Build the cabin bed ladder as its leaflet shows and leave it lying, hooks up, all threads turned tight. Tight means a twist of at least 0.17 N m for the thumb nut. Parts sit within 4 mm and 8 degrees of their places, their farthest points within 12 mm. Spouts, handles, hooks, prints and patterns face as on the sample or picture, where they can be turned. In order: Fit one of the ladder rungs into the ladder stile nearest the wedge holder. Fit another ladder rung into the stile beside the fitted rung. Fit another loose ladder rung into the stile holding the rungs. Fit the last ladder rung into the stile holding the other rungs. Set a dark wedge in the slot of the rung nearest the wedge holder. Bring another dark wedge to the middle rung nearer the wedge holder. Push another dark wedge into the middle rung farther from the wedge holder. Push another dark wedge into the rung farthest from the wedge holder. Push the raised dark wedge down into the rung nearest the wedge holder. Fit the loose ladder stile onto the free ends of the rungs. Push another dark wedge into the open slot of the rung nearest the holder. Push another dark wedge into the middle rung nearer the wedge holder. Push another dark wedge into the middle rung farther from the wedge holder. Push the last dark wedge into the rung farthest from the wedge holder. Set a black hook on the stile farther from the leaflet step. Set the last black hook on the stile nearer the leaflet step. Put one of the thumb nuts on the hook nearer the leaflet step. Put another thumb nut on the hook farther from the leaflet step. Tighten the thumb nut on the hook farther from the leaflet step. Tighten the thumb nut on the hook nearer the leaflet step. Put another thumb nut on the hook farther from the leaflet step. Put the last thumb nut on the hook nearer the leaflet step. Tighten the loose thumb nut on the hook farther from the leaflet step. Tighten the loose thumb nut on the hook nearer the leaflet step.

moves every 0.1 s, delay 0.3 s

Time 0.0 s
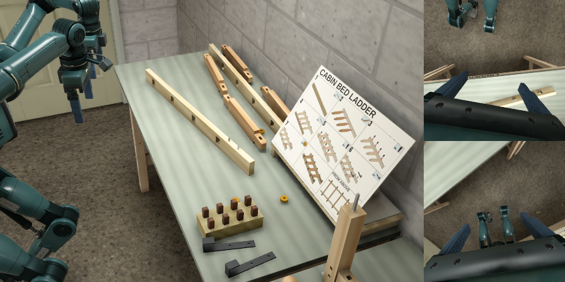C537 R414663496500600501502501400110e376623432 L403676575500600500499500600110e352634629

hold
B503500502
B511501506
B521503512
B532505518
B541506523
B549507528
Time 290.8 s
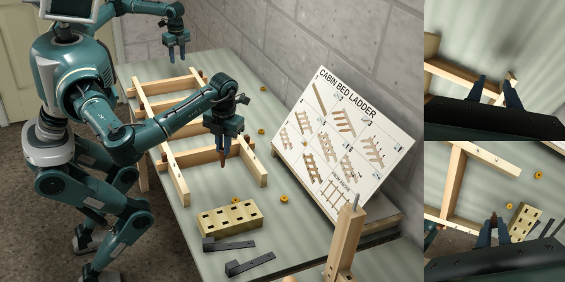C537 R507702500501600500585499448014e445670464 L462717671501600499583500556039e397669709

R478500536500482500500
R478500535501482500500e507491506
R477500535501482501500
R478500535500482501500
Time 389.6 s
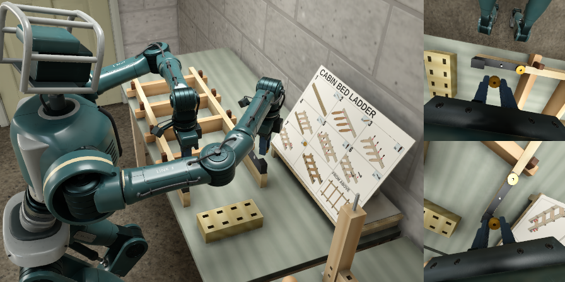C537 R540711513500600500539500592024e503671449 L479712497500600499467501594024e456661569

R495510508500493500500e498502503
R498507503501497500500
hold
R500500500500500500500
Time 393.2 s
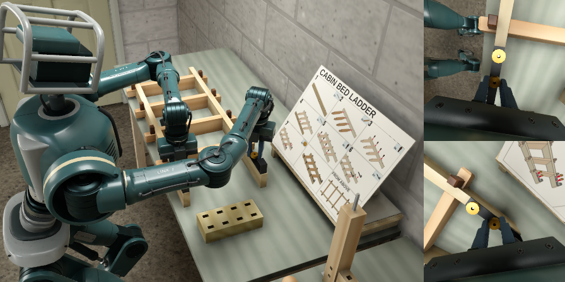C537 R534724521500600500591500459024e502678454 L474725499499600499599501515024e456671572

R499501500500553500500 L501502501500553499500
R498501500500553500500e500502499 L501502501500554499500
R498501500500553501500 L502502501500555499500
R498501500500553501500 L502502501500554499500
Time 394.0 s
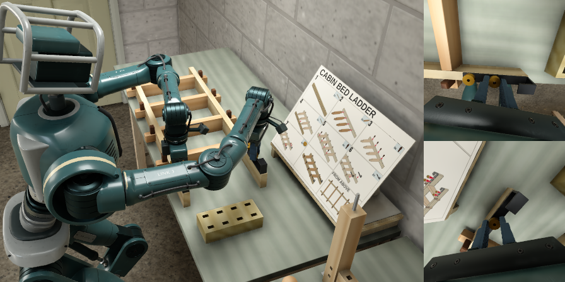C537 R534724521500600500453500412024e501681454 L474725499499600499509499400024e456674572

R499501501501549500500 L502502500500550500500
R499501501501530500500 L501502500500532500500
R499501501500510500500
hold
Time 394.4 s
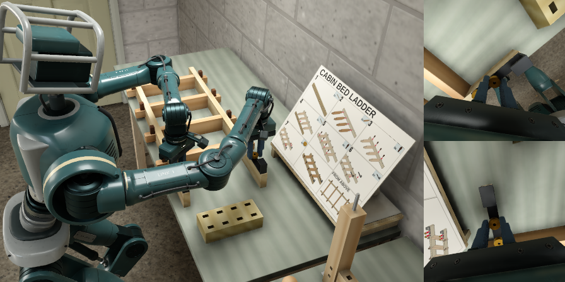C537 R534724521500600500404500473024e501681455 L474725499500600499433499425024e456674572

hold
R500500500500500500500 L500500500
hold
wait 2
R500500501500499500510 L501501500500500500510
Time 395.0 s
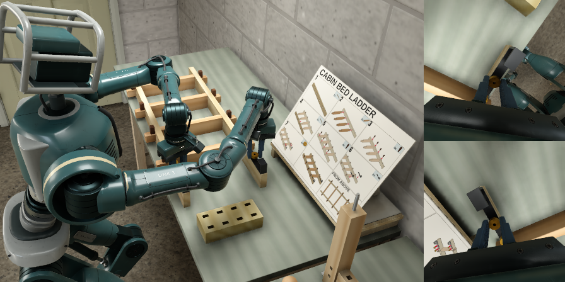C537 R534724521500600500400500491024e501682454 L474725499500600499421499439024e456675572

R499501501500495500509 L501502500500496500509
R499501501500476500500 L501502500500477500500
R500501500500457500500 L500501500500457500500
R500500500500448500500 L500500500500448500500
R500500500500446500500 L500500500500446500500
R500500500500447501500e501495499 L500500500500447500500e501495501
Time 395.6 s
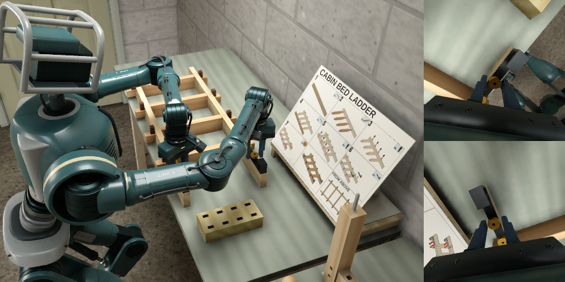C537 R534725521500600500403500475033e501682455 L474725499499600499431499428033e456675572

R500500500500447501500 L500500500500447500500
R501499500500447500500 L500500500500446500500
R500500500500447500500 L500500500500447500500
R500500500500447500500 L500500500500447500500
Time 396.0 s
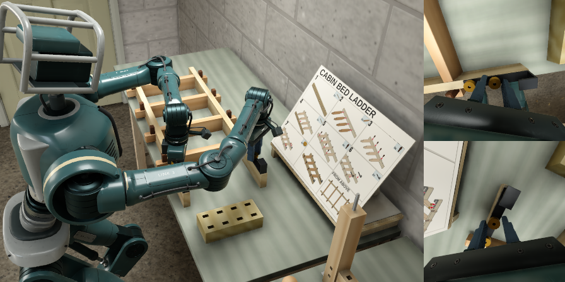C537 R534725521500600500460500408033e501681454 L474725499499600499514499401033e456674572

R500500500500447500500e501495499 L500500500501447500500e501495499
R500500500500447500500 L500500500500447500500
R500500500500447500500 L500500500500447500500
R500501500500447500500 L500500500500447500500
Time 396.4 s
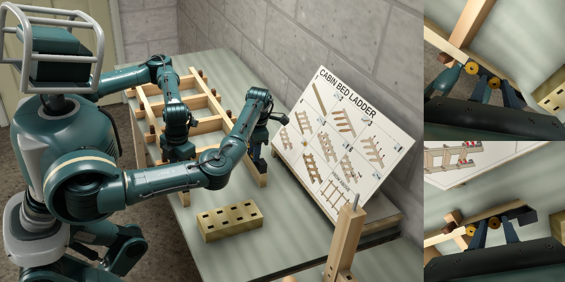C537 R534725521500600500530500405033e501681454 L474725499500600499576499435033e456674573

R500500500500447500500 L500500500500447500500e500494499
R500500500500447500500 L500500500500447500500
R500500500500446500500 L500500500500446501500
R500500500500446500500e500496498 L500500500499446501500
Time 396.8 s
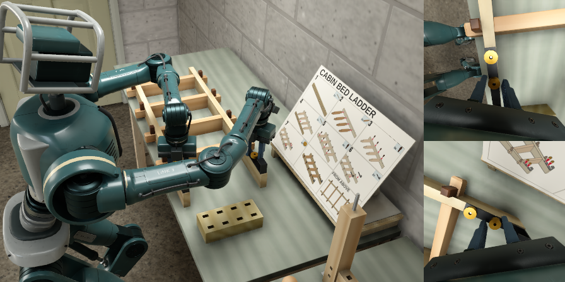C537 R534725521500600500590500456033e501679454 L474725499500600499599500511033e456673572

R500500500500447500500 L500500500500447500500
R500500500500447500500 L500500500500447500500
R500501500500446500500 L500500500500446500500e499496501
R500500500500446500500e501496500 L500500500500446500500
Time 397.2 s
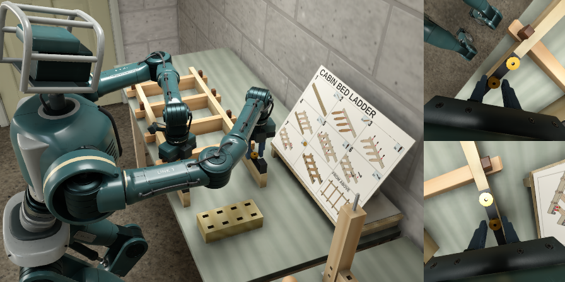C537 R534725521500600500593500536033e502678454 L474725499499600499560501580033e456671572

R500499499500447500500 L500500500500447500500
R501499500500447500500 L500499500500447500500
R500500500500447500500 L500500500500447500500e500494499
R500500500500447500500 L500500500500447500500
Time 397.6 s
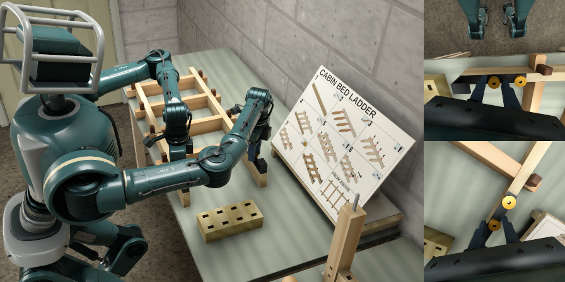C537 R534725521499600500537500593033e502678454 L474725499500600499482501598033e456669572

R500500500500451500467 L500500500500451500468
R500501500500469500500 L500500500500469500500
R500500500500494500500 L500500500500494500500
R500500500500522500500 L500500500500522500500
